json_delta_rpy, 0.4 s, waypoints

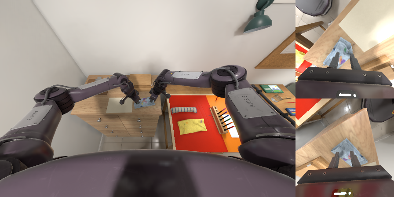R 574 -37 958, 10 23 -97, -91 41 0, 34. L 555 89 957, 17 -18 -97, 73 68 0, 34. Base. Head 0 56. Camera 129 1 1629, 56 0 -83, 0 -100 0

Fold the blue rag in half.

{"right": {"position": {"x": 5.8, "y": -8.7, "z": 22.1}, "rotation": {"roll": 0.0, "pitch": 0.1, "yaw": 0.0}}, "left": {"position": {"x": 2.1, "y": 8.3, "z": 21.9}, "rotation": {"roll": 0.1, "pitch": 0.1, "yaw": 0.0}}, "base": {"forward": -0.1, "left": -0.1, "turn_left": 0.0}, "head": {"pan": -0.1, "tilt": 0.0}}
